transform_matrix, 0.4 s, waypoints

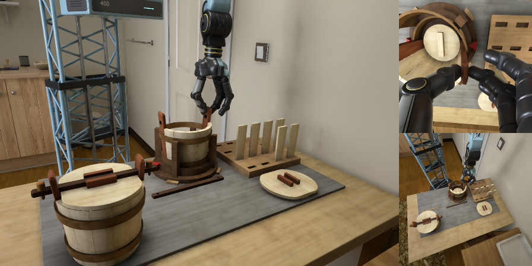R 552 82 223, -2 -6 -100, 38 92 -6, 7, tips 0 -17 176, 30 37 178, 0 13 177, -30 36 178. Base. Camera 1130 -682 471, -59 73 -34, 77 63 3
matrix: -0.925 0.379 -0.017 0.552 0.379 0.924 -0.056 0.082 -0.006 -0.058 -0.998 0.223; gripper: 0.007; thumb: 0.000 -0.017 0.176; index: 0.030 0.037 0.178; middle: 0.000 0.013 0.177; ring: -0.030 0.036 0.178
base: 0.000 0.000 0.000

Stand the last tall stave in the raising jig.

matrix: -0.925 0.379 -0.017 0.552 0.379 0.924 -0.055 0.082 -0.006 -0.057 -0.998 0.222; gripper: 0.020; thumb: 0.000 -0.026 0.174; index: 0.030 0.037 0.179; middle: 0.000 0.018 0.176; ring: -0.030 0.037 0.178
